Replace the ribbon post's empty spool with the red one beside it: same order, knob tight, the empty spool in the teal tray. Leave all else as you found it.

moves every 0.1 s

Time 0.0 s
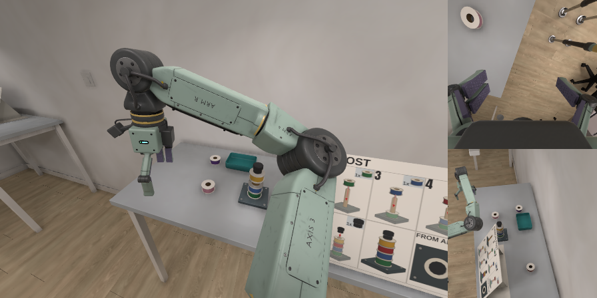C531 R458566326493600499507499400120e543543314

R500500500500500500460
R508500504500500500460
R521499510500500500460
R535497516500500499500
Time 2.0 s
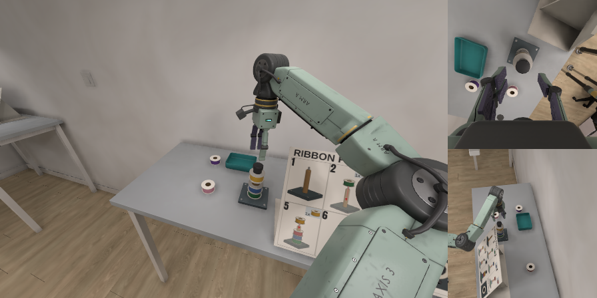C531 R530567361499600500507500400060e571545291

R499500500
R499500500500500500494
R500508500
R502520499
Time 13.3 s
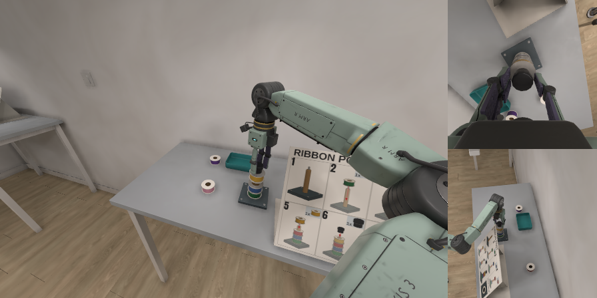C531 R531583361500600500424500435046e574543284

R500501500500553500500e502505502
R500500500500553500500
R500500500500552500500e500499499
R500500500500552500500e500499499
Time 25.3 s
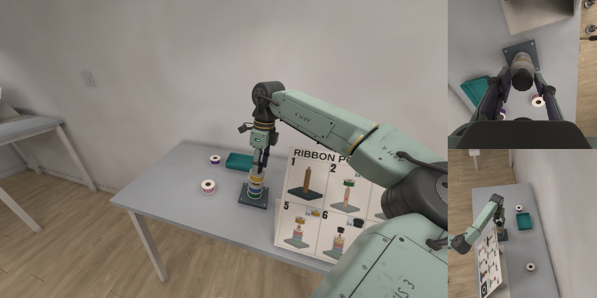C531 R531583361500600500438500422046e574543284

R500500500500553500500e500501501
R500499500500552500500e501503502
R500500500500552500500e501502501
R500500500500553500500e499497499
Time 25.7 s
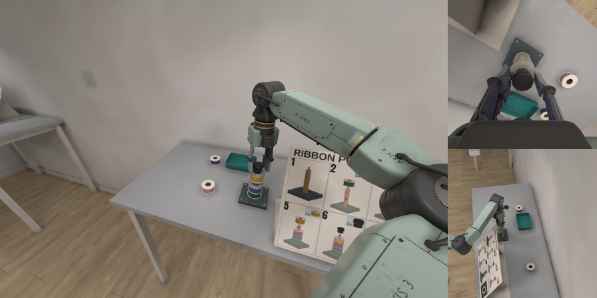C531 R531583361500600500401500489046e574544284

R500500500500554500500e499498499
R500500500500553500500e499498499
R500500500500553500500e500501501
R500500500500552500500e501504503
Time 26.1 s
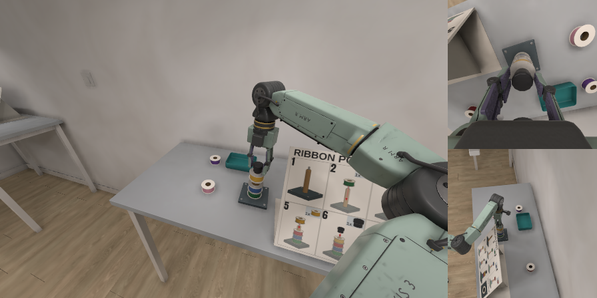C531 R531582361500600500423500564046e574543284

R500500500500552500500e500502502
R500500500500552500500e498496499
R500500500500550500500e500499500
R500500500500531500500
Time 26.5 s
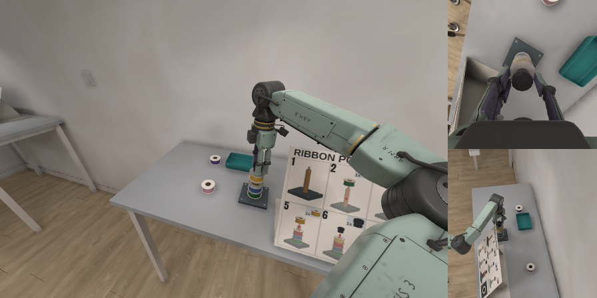C531 R531582361500600500481500598046e574543284

hold
hold
hold
R500500500500494500478
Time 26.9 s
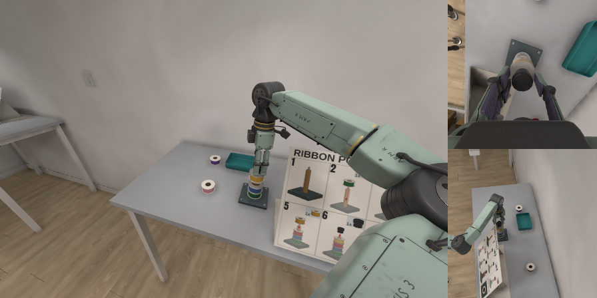C531 R531583361500600500498500600046e574543284

R500500500500486500500
R500500500500471500500
R499499500500456500500e504517509
R500500500500448500500
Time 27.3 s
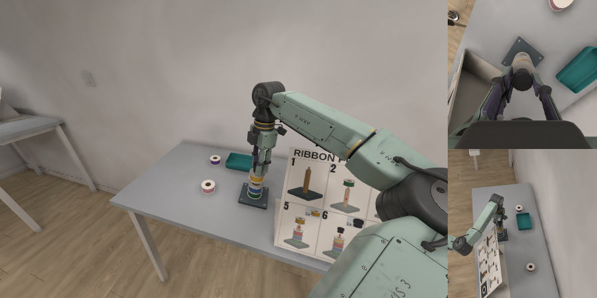C531 R531583361500600500458500591035e575547286

R500499500500447500500
R500499500500447500500
R500499500500447500500e500502502
R500499500500448500500
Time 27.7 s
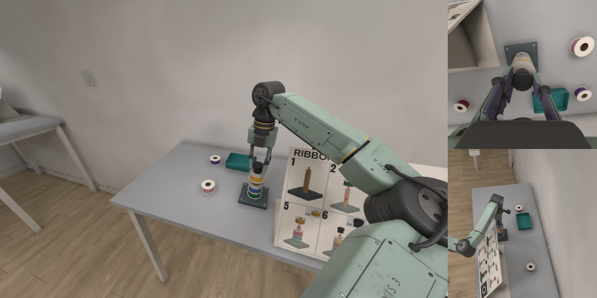C531 R531583361500600500406500533035e576552289

R500499500500448500500e499497499
R500499500500447500500
R500499500500446500500e499497499
R500499500500447500500e499496499
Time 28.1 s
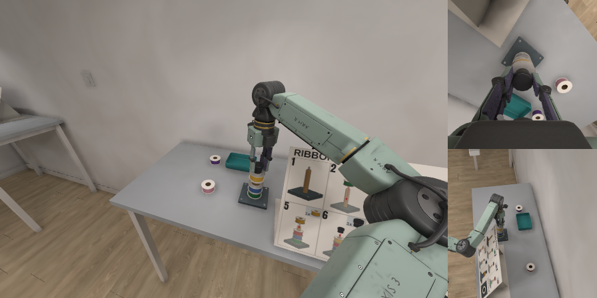C531 R531582361500600500410500456035e576552289

R500498500500448500500e500500500
R500498500500448500500e499498500
R500498500500448500500
R500498500500447500500e499498500
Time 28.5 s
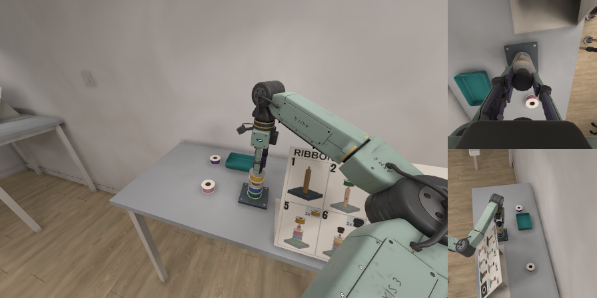C531 R531582361500600500459500409035e576552289

R500498500500448500500e500499499
R500498500500448500500e499497499
R500498500500448500500e499497499
R500498500500447500500e500500501
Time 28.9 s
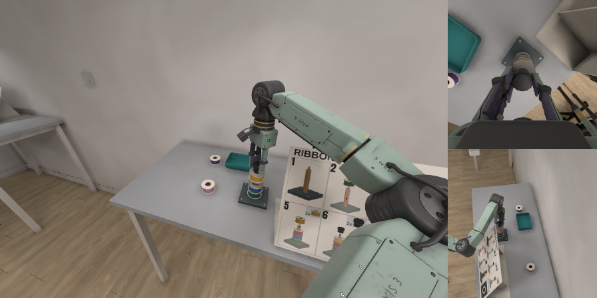C531 R531582361500600500544500410035e576551288

R500497500500446500500e499498500
R500497500500447500500
R500497500500448500500e499497500
R500497500500447500500e499497500
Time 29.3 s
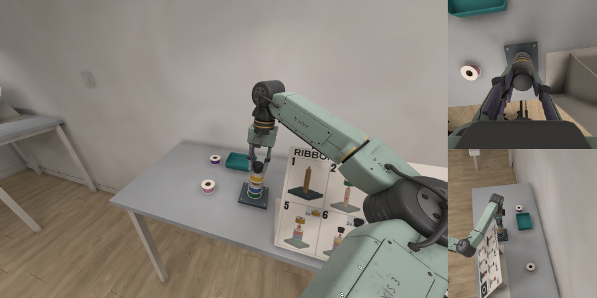C531 R531582361500600500595500468035e576552289

R500497500500450500500
R500497500500469500500
R500497500500488500500
hold
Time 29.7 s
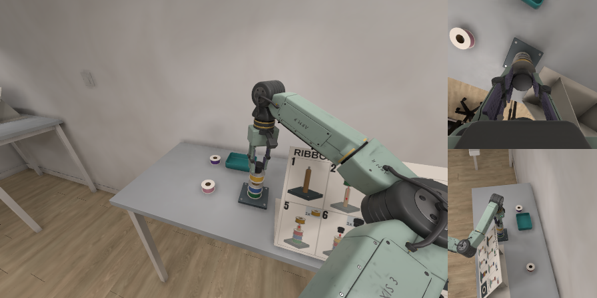C531 R531582361500600500599500516035e576554290

hold
R500498500500506500511
R500500500500514500500
R500500500500530500500
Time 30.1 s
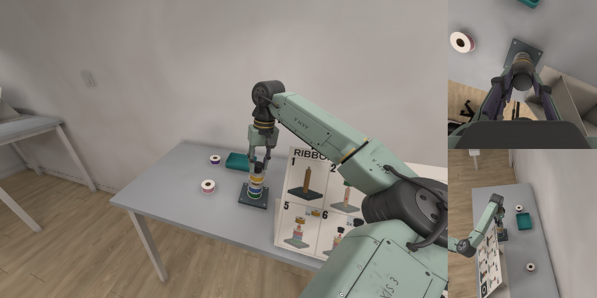C531 R531582361500600500600500506038e576553289

R500501500500546500500
R500501500500553500500e497482491
R500500500500552500500
R500500499500554500500
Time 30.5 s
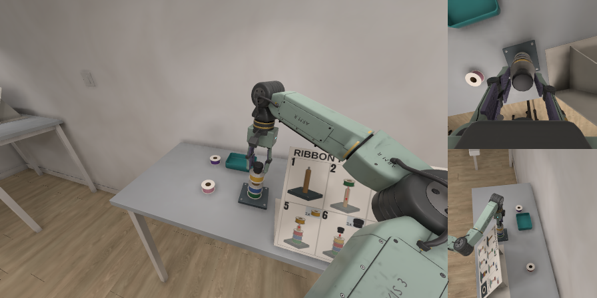C531 R531582361500600500579500438046e575547286

R500500500500554500500
R500500500500553500500e498495497
R500500500500553501500e500500499
R500500500500553500500e501502500
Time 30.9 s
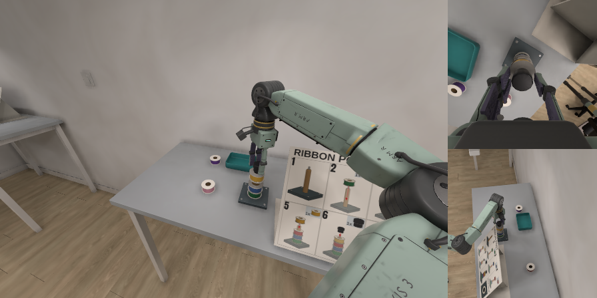C531 R531582361500600500510500401046e574543284

R500499500500554500500e500499500
R500500500500554500500e501501500
R500500500500554500500e500499499
R500500500500553500500e500501500
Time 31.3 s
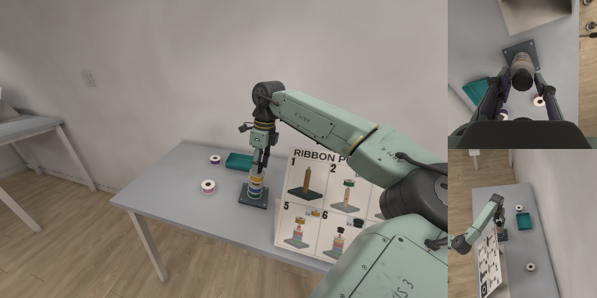C531 R531582361500600500435500424046e574543284

R500500500500553500500e500499500
R500500500500553500500e500501501
R500500500500553499500e499499500
R500500500500554500500e500501501
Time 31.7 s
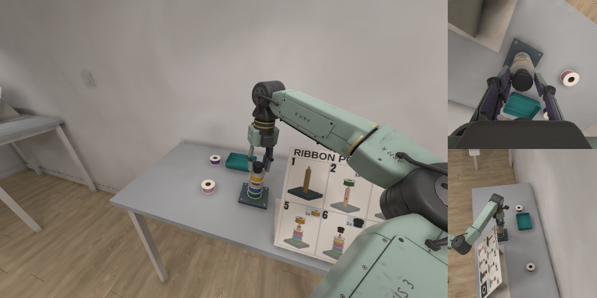C531 R531582361500600500400500495046e574543284

R500499500500553500500e500498499
R500500500500553500500e500500500
R500500500500554500500e499499500
R500500500500552500500e500501501
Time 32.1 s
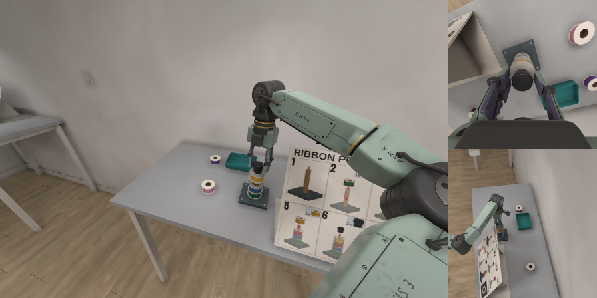C531 R531582361500600500426500567046e574543284

R500500500500554500500e499498500
R500500500500554500500e500500501
R500500500500550500500
R500500500500530500500
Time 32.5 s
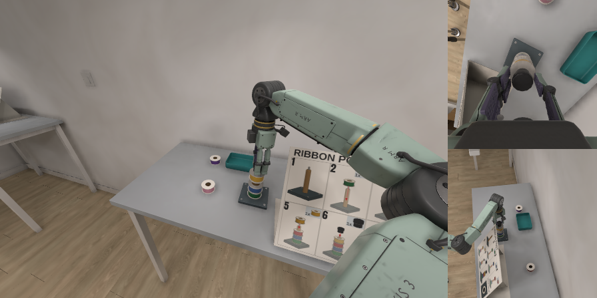C531 R531582361500600500487500599046e574542284

R500500500500512500500
hold
hold
R500500500500494500478
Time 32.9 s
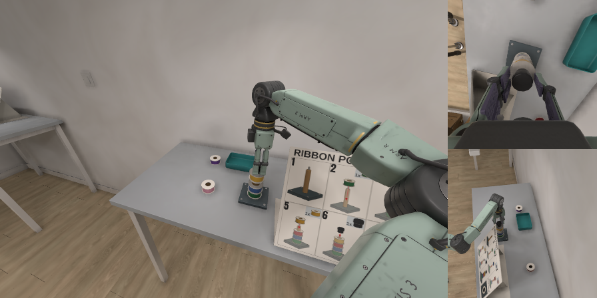C531 R531582361500600500506500600046e573541283

R500500500500486500500
R500500500500470500500
R500500500500456500500e505517509
R500500500500448500500
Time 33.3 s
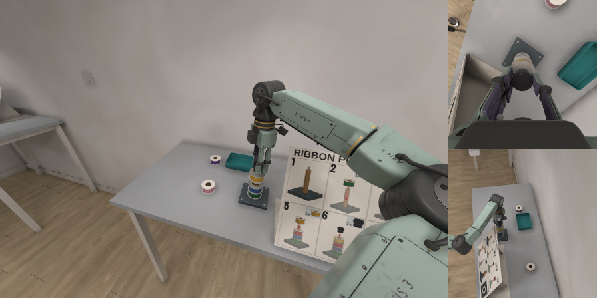C531 R531582361500600500465500594036e574545285

R500500500500447500500
R500500500500448500500
R500500500500446500500
R500500500500446500500e500503502
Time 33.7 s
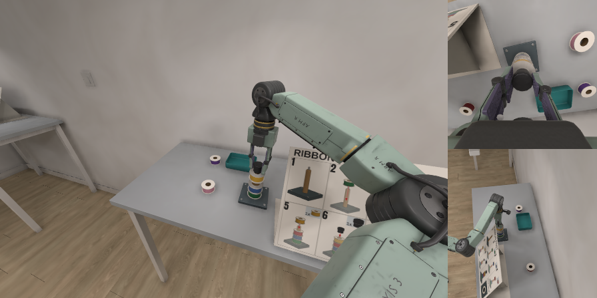C531 R531582361500600500409500540035e576552289

R500499500500447500500
R500499500500448500500e500499499
R500499500500447500500e500499500
R500499500500448500500e499497499
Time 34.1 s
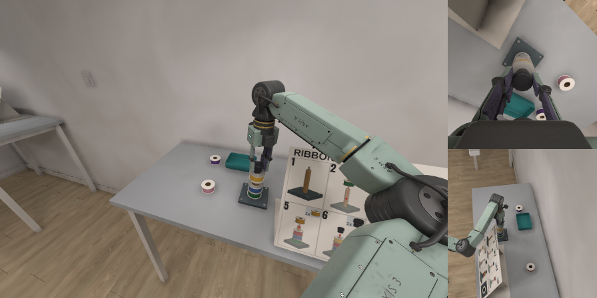C531 R531582361500600500407500463035e576552289

R500499500500447500500e499498500
R500499500500447500500e500501501
R500499500500447500500e499497500
R500499500500448500500
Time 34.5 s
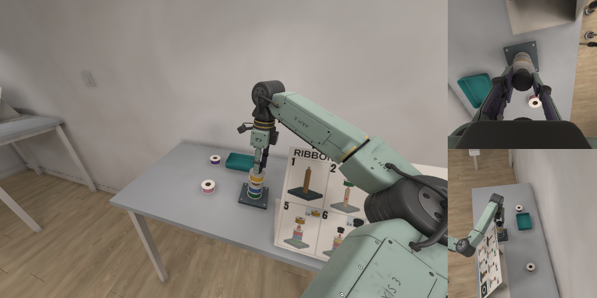C531 R531582361500600500461500408035e576551288

R500498500500447500500e499499501
R500498500500446500500e500499500
R500498500500447500500e499497499
R500498500500448500500e499498500
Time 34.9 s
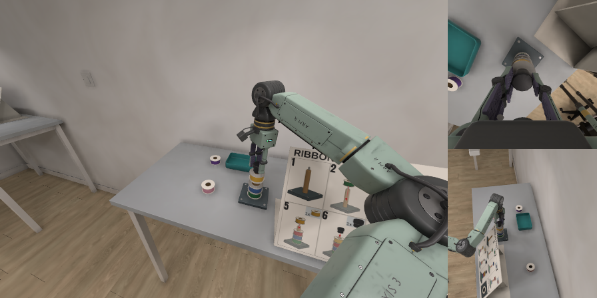C531 R531582361500600500538500408035e576552289

R500498500500447500500e500501501
R500498500500447500500e499498500
R500498500500447500500
R500498500499448500500e499497499
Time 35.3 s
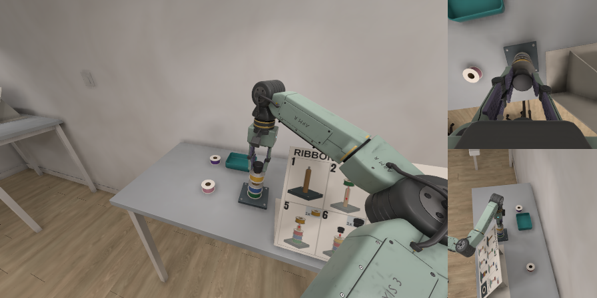C531 R531582361500600500593500463035e576552289

R500497500499451500500
R500498499500470500500e500500501
hold
R500499500
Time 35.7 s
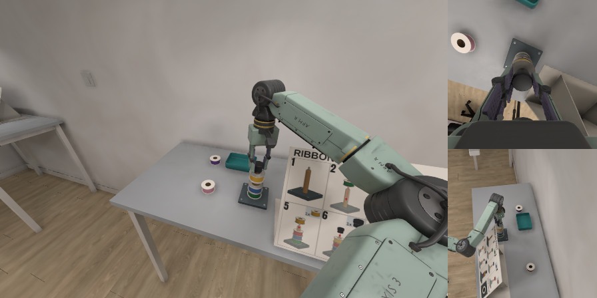C531 R531582361500600500600500509035e576552289

hold
R500499500
R500493499500500500500
R499486498
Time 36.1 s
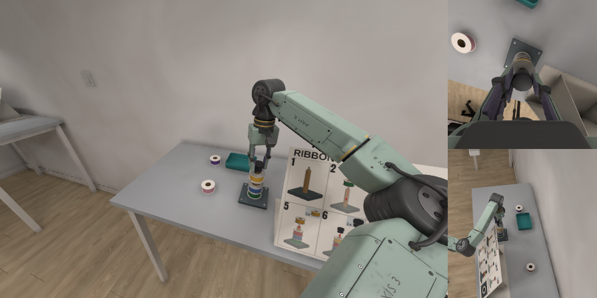C531 R531580361500600500600500509035e575551289

R495484488500501500500
R490487477500502500500
R487503468500503500500
R485521465499504500500
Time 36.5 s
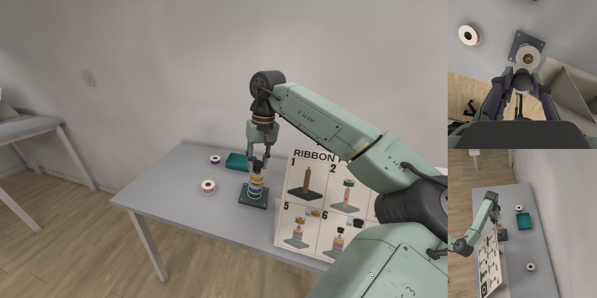C531 R528577352501600501600499506035e577549284

R486532467499505501500
R487536471499505501500e513512482
R489541473499504501500
R490543477499504500500
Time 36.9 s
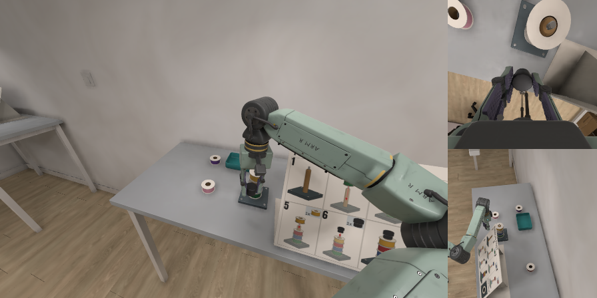C531 R523589340501600500600499500035e583554277

R493545483500504500500
R495544488500504500500
R497536493
R499527498
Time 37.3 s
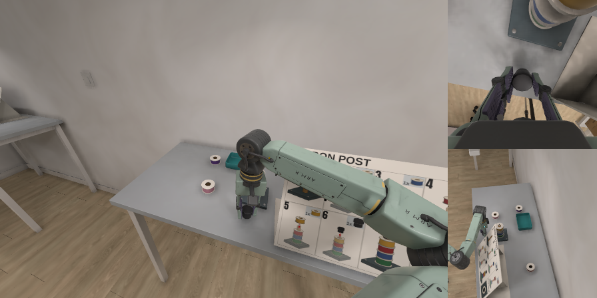C531 R520610333501600500600499494035e587562274

R500518500
R500511500
R500505500
hold
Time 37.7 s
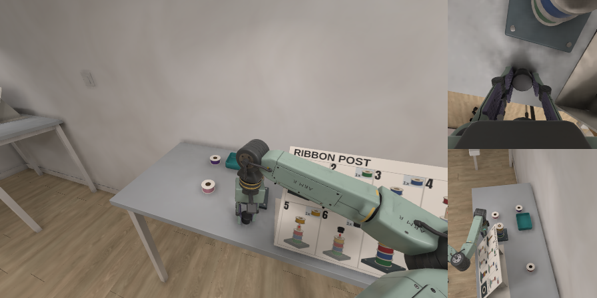C531 R520615333500600500600500494035e587565275

hold
R500500500500500500539
R500497500
R500491500
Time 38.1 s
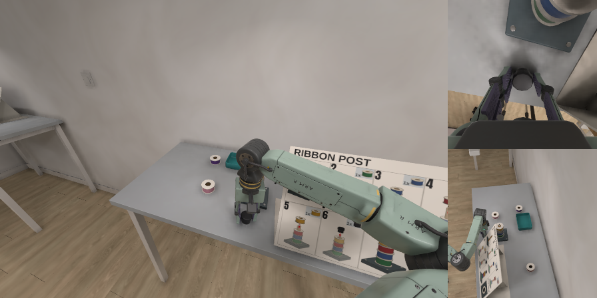C531 R520614333500600500600500494045e587565274

R501484501500501500500
R501473502502503499500
R502464505504505498500
R506460513506510497500e493473496
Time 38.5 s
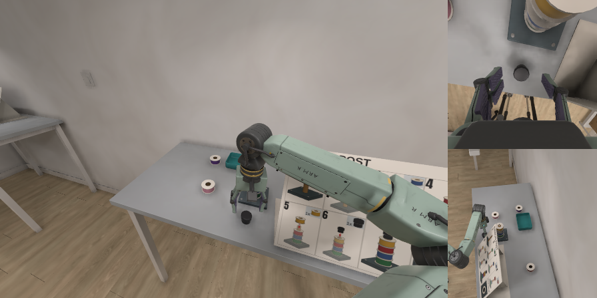C531 R521602335502600504599498488074e586559274

R509460521509514497500e491471496
R512464528510514496500
R514468534511515496500
R515475537511515497500
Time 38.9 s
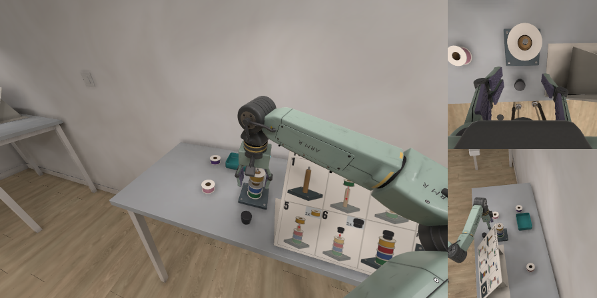C531 R526587348510598518594497466074e582548273

R516482539511514498500
R515495534509510498500
R511509523506506499500e502511509
R505518513e507523510
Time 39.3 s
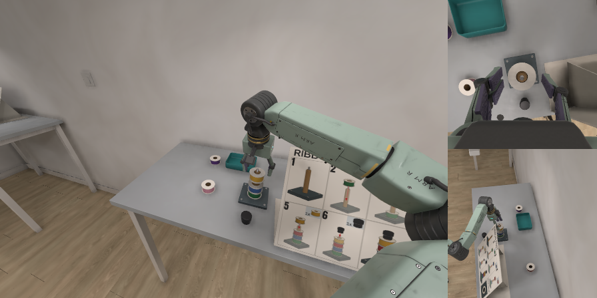C531 R531586361514595526588500453074e580547277

R502522504e507521506
R500514500e503510502
R499504499
hold
